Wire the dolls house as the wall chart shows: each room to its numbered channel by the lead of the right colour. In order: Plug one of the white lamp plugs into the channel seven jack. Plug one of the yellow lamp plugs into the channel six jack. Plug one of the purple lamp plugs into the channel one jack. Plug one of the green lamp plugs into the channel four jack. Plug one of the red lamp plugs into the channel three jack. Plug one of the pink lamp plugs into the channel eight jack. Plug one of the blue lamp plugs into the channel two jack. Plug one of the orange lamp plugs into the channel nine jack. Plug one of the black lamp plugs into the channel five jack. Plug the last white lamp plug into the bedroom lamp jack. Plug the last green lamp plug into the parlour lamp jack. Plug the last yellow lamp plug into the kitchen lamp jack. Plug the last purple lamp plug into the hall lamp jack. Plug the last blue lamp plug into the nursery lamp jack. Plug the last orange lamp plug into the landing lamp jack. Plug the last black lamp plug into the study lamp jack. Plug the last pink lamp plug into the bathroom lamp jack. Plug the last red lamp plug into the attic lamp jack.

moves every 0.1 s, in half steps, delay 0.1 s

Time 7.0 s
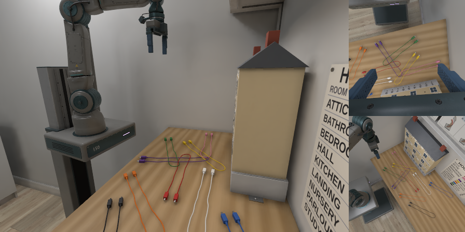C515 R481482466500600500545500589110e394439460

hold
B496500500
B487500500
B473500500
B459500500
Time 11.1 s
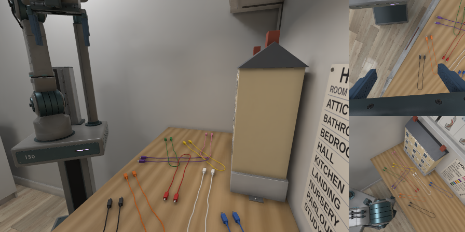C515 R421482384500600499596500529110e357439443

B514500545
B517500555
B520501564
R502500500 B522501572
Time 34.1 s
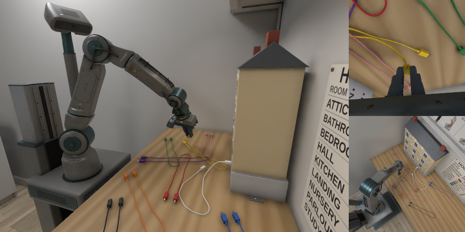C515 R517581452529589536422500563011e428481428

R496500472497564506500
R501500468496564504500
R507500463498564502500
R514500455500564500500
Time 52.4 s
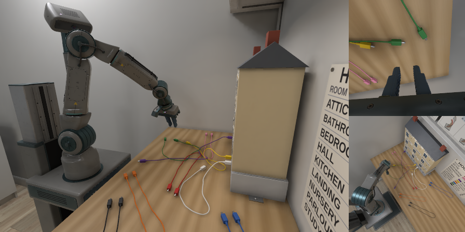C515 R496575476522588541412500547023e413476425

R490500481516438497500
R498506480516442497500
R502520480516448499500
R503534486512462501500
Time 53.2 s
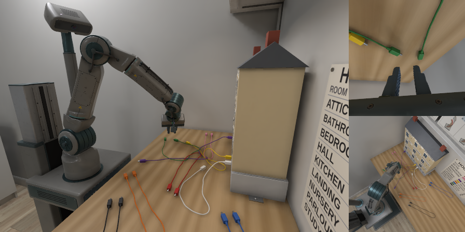C515 R494583470492580560401500487023e432482416

hold
hold
R482500498500508500500
R464500497500514500500
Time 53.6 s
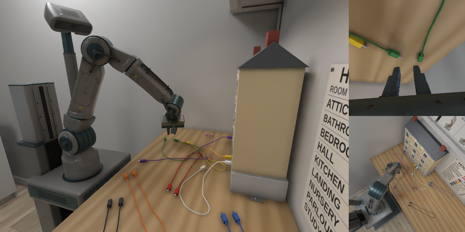C515 R494583470492580560401500487023e432483416

R453500496500518500500
R461500495500516500500
R478502496500510500500
hold
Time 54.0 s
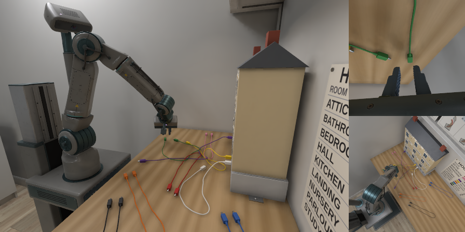C515 R487583469499580560400500498023e423479418

R500500500
hold
hold
hold
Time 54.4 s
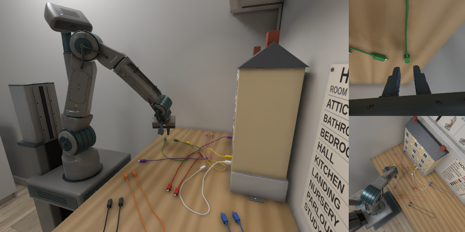C515 R486583469500580560400500500023e421479418

R499514508
R498528518
R496538526
R496540528
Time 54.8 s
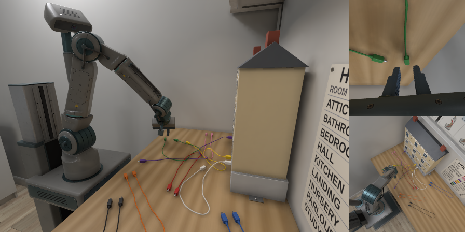C515 R485586471500580560400500500023e424479418

R498534524500502500500
R500526518
R499514510
hold
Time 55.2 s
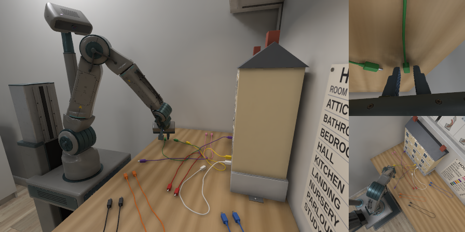C515 R485593476500580560400500500023e430482417

hold
R500498498500500500477
hold
hold
hold
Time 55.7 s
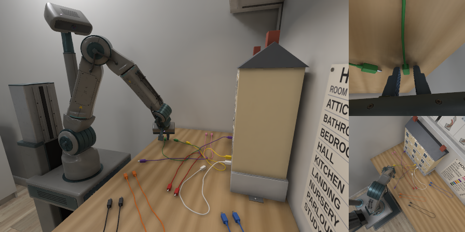C515 R485594476500580560400500500023e431482417

hold
R500500500
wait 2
R501478494
R501454488498502500500
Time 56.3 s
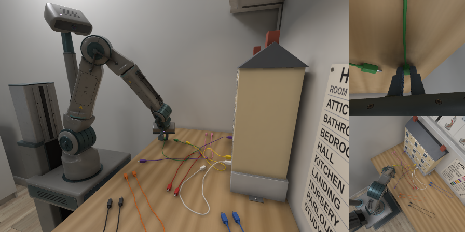C515 R485594476500580560400500500011e431482417

R500434480496510500500
R500434476492522501500
R504456478488538501500
R506484481486552503500
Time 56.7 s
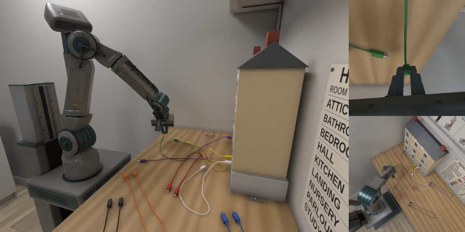C515 R485581472506582557401500511011e418478421

R516500481486558503500
R524502476486560505500
R532502473490562505500
R540502470492564505500
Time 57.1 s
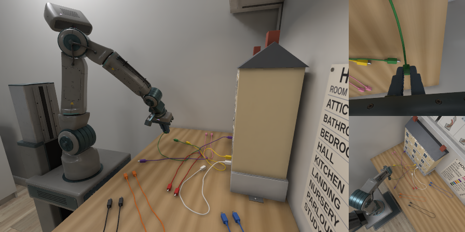C515 R489580467524587542413500550011e408476425

R549500468496564502500
R559498465498562502500
R569500462500562500500
R579500459500564498500
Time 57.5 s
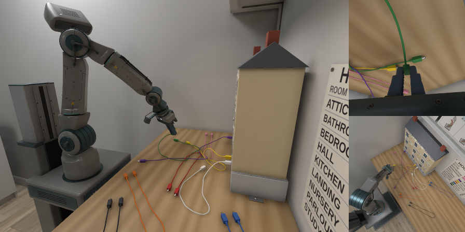C515 R500580460538589526443500582011e409476425

R586498454501564494500
R596498451501564492500
R606498447501564490500
R614500444501562486500
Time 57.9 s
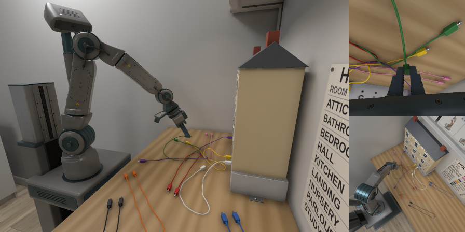C515 R518580451549587508484500599011e419478426

R615500442499558484500
R614504444497552484500
R606520451497540488500
R595536460497526490500
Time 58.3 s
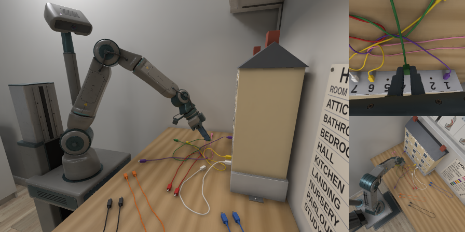C515 R541581440556582487523500597011e433484435

R571540468499514494500
R546532480
R521518490
hold
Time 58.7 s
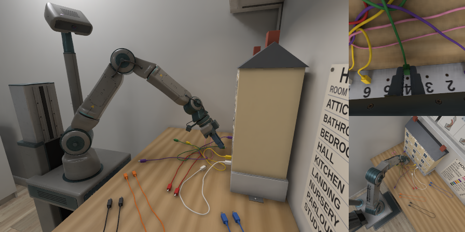C515 R554588435558580481531500595011e447492440

hold
hold
R510496495
R519492490500500502500
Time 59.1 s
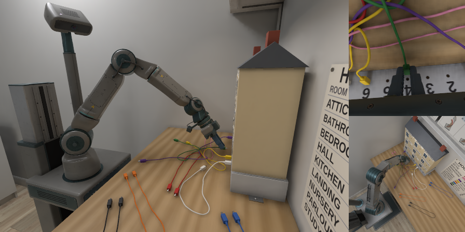C515 R555588435558580482531500595011e448493440

R523494490
R519498492
R518502494
R517500492
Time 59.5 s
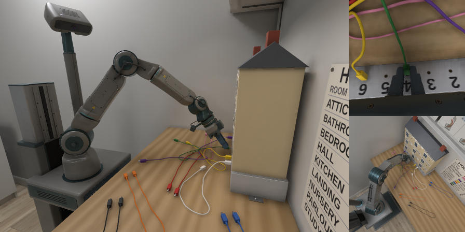C515 R559587433557580482531500595011e450494438

R521500492
R525500492500500498500
R524500494
hold
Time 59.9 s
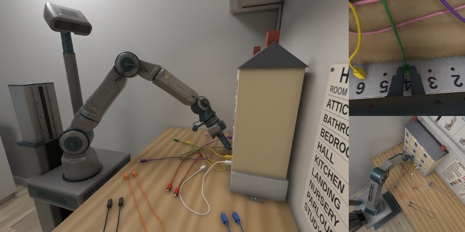C515 R561587432556581481531500595011e453496437

R516500497
hold
R514500497
R506500499
R498500502
R496500502
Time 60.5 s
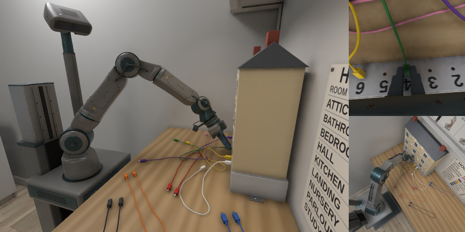C515 R561587432556581481531500595011e453496437

hold
hold
R496500500500500500512
hold
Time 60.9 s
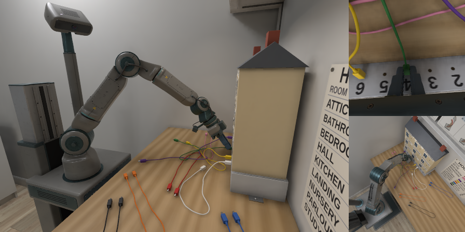C515 R561587432557580481531500595011e452495438

hold
hold
R498496500
R486482503
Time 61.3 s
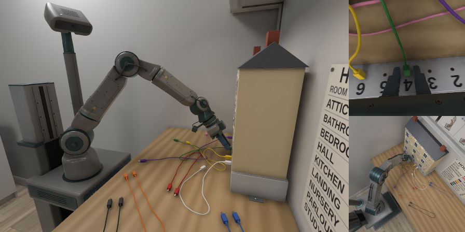C515 R561587432557580481531500595023e452495438

R467464511
R434452522
R406448528500502502500
R384454526500508504500
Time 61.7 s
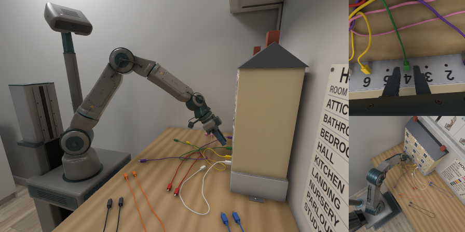C515 R554582434557580481531500595023e445490438

R375464513501516506500
R372480487505530512500
R374494461507546515500
R381502442510558517500
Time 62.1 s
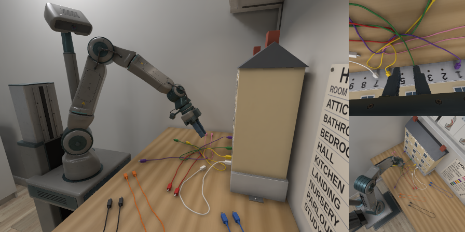C515 R529574437552582477541499591023e425481437

R390504433507562515500
R401502426507564511500
R415502419505564508500
R430502416502566504500
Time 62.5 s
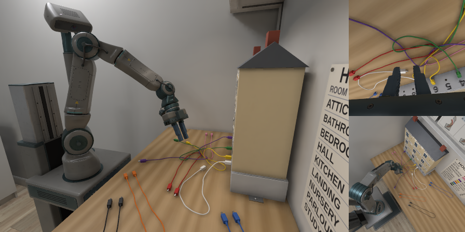C515 R507574424532588465574500567023e414477432

R446502410500566500500
R464502405494566499500
R477500402490564499500
R493500398486562499500
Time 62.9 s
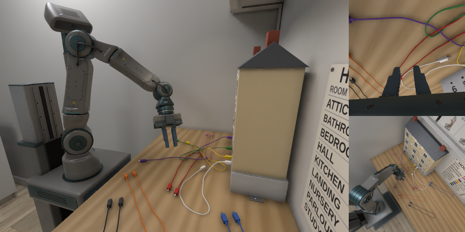C515 R495575406513588455596499527023e413477429

R505500397484560499500
R514512406482552502500
R517528422484542503500
R512540451488526503500
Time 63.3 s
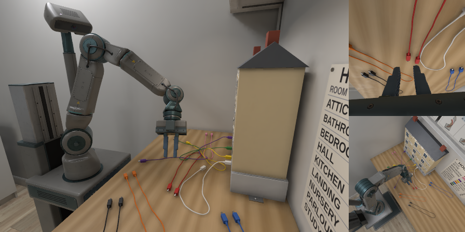C515 R495575386492583445599500485023e426480432

R506542477494512501500
R499528494
hold
R500500500500500500500
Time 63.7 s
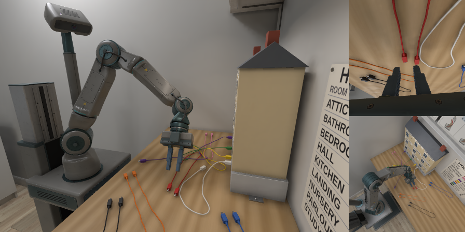C515 R497583379484580442596500473023e437486435

hold
hold
R495514492
R493528487500498500500
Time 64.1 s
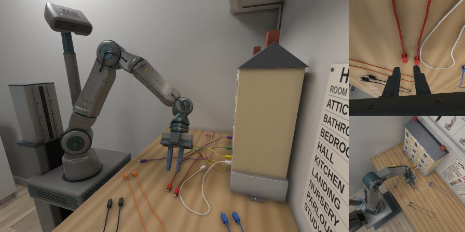C515 R497583379484580442596500473023e438486435

R490540481
R488542479500496500500
R490536479
R494524482
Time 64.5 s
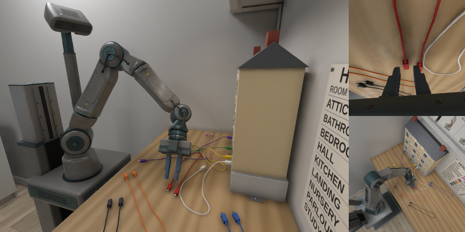C515 R495590376484580442597500474023e441487435

R497512490
hold
hold
R500500500500500500477
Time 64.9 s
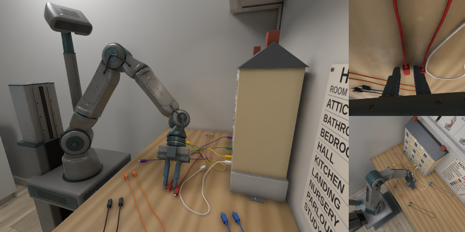C515 R494594374485580442597500475023e443488434

hold
hold
hold
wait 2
R503478506
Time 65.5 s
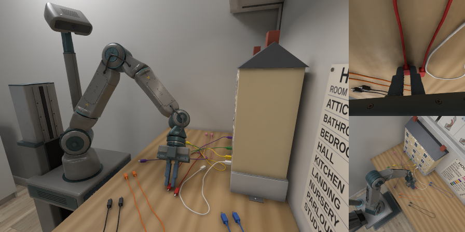C515 R494594374485580442597500475011e443488434

R505454516500498500500
R517434533500490498500
R533432551500480500500
R550454572500464500500
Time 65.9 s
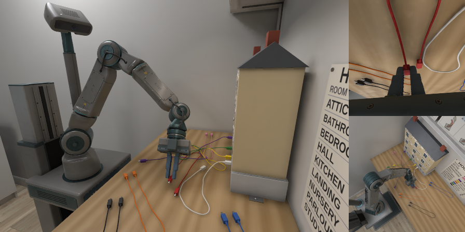C515 R496586377487580441598500478011e437485434

R566482585500450500500
R574498594500440500500
R579500598500438500500
R579500600500436500500
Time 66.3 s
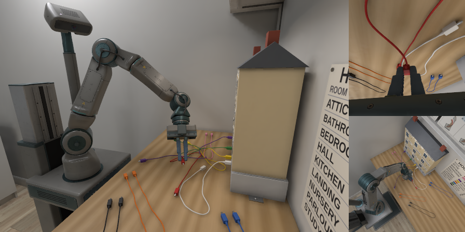C515 R508580393506580440600500510011e432483437

R579502602500436500500
R579500602502436500500
R577500604502438500500
R577500604502438498500
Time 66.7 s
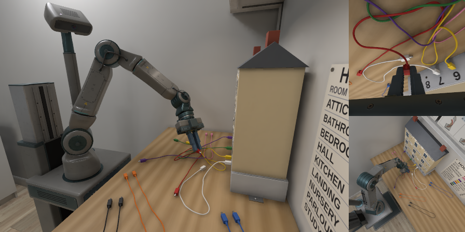C515 R524580414531580448585501552011e433484440

R575502604502438498500
R575502602502438500500
R574506594500442500500
R578522569502452500500
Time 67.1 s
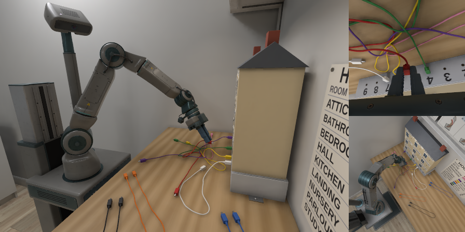C515 R540580435550580467555500583011e437487442

R580538541502466500500
R567542512502482498500
R548536498
R523520492
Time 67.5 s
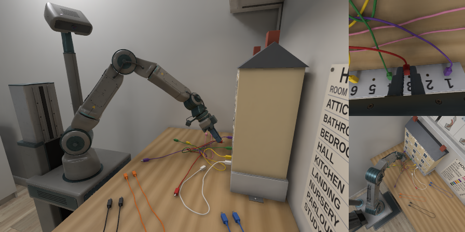C515 R555586446557580481532500595011e448493442

R508508495500500500500
R500500498
hold
R500500498
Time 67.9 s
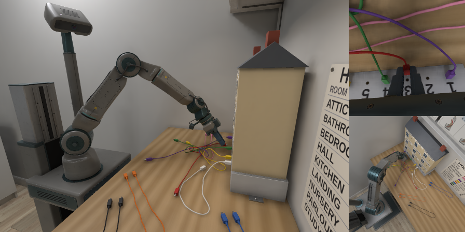C515 R558589445557580481531500595011e451496442

hold
hold
hold
hold
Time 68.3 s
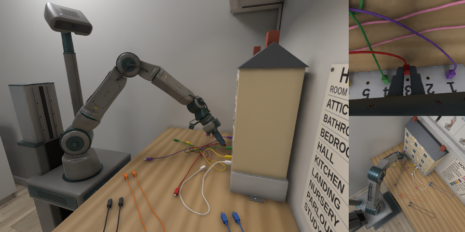C515 R558589445557580481531500595011e451496442

hold
hold
hold
hold
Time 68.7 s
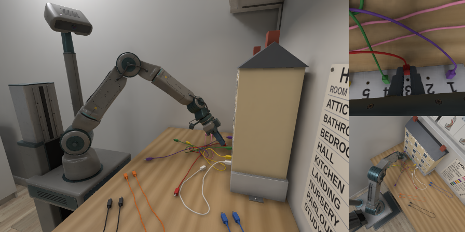C515 R558589445557580481531500595011e451495442

hold
hold
hold
hold
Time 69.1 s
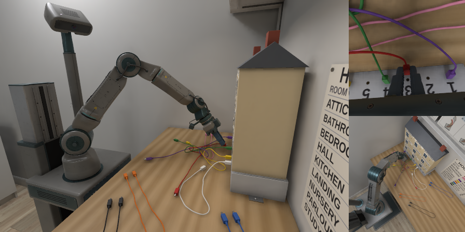C515 R558589445557580481531500595011e451496442

hold
hold
hold
hold
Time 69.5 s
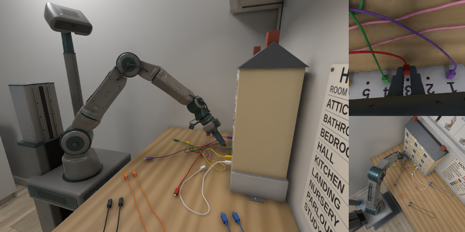C515 R558589445557580481531500595011e451496442

hold
hold
hold
R510494495
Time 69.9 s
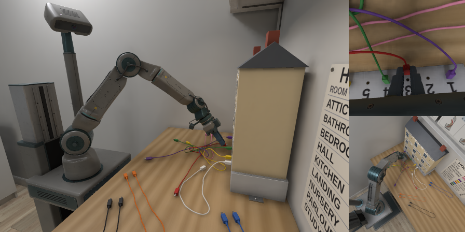C515 R558589445557580481531500595011e451496442

R519490492500500502500
R523492490
R519498492
R518500494
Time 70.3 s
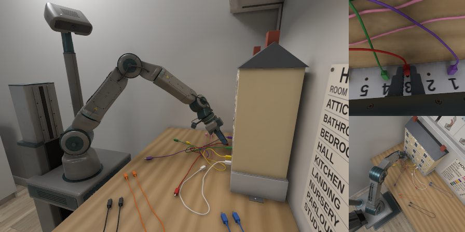C515 R561587444556581481531500595011e453497440

R518500494
R523500492
R527500492
R525502492
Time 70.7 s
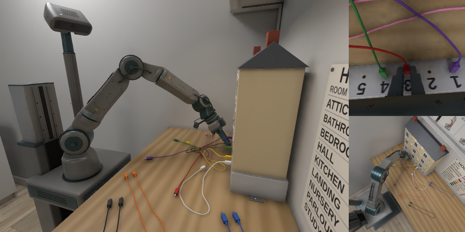C515 R564587443555581481532501595011e455498439

hold
hold
hold
R506500499
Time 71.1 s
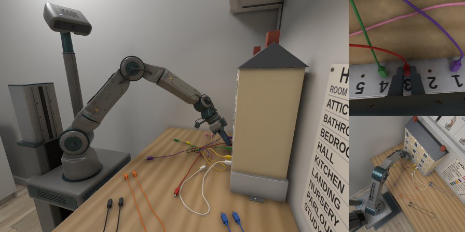C515 R565587443555581481532501595011e456499439

R498500502
R496500502
hold
hold
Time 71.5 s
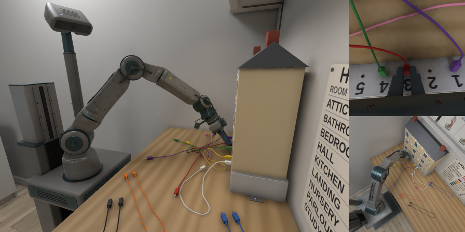C515 R565587443557580481531500595011e455498439

hold
R498500500500500500512
hold
hold
